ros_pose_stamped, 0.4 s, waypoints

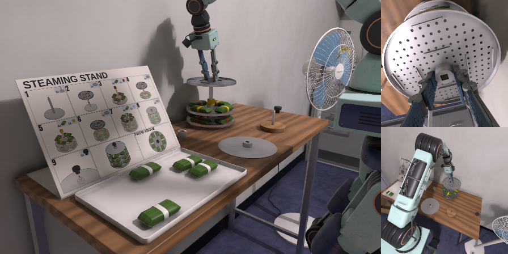R 612 -130 207, -3 -34 -94, 100 -10 0, 31. Base. Camera 11 917 379, 53 -79 -31, -83 -56 1
pose: {position: {x: 0.6116, y: -0.1299, z: 0.2072}, orientation: {x: 0.729, y: 0.662, z: -0.129, w: 0.117}}
gripper: {position: 0.0313}
base: {forward: 0.0000, left: 0.0000, turn_left: 0.000}

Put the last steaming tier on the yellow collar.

pose: {position: {x: 0.6108, y: -0.1302, z: 0.1634}, orientation: {x: 0.729, y: 0.661, z: -0.129, w: 0.118}}
gripper: {position: 0.0209}
